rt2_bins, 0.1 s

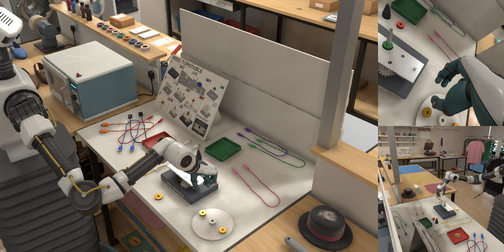R 484 -482 971, -1 0 -100, 99 15 -1, 25, tips 16 26 123, 23 65 124, 6 66 124, -10 40 64, -21 39 58. Camera -84 -1423 1955, 41 73 -55, 86 -51 -5

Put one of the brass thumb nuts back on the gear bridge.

0 127 111 127 128 128 128 185 127 122 129 128 132 129 128 130 129 128 128 130 128 128 129
